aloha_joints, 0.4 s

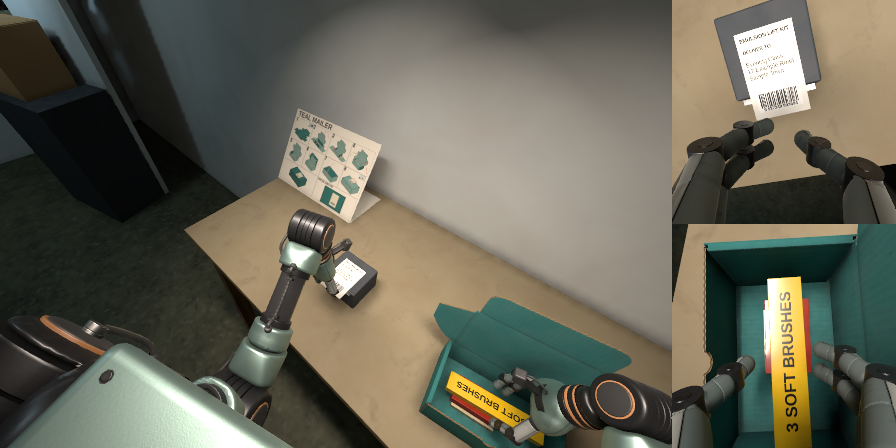R joints -4 14 114 37 -103 19, 396 -205 83, 5 37 -93, 99 -12 0, 56, tips 0 -37 146, 12 36 146, -12 36 147. L joints 8 -1 114 -2 -112 55, 471 232 135, 17 0 -98, -55 -83 -10, 19, tips 0 19 146, 12 -18 147, -12 -17 146. Torso joints 837. Base. Camera 126 35 750, 63 31 -71, 43 -90 0
[0.145, -0.026, 1.991, -0.027, -1.959, 0.964, 0.15, 0.000, 0.019, 0.146, 0.012, -0.018, 0.147, -0.012, -0.017, 0.146, -0.074, 0.249, 1.997, 0.645, -1.798, 0.339, 0.44, 0.000, -0.037, 0.146, 0.012, 0.036, 0.146, -0.012, 0.036, 0.147, 0.837, 0.000, 0.000, 0.000]

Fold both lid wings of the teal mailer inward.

[0.145, -0.025, 1.991, -0.027, -1.959, 0.964, 0.15, 0.000, 0.019, 0.146, 0.012, -0.018, 0.147, -0.012, -0.018, 0.146, -0.034, 0.279, 2.079, 0.699, -1.890, 0.421, 0.44, 0.000, -0.037, 0.146, 0.012, 0.036, 0.146, -0.012, 0.036, 0.147, 0.837, 0.000, 0.000, 0.000]
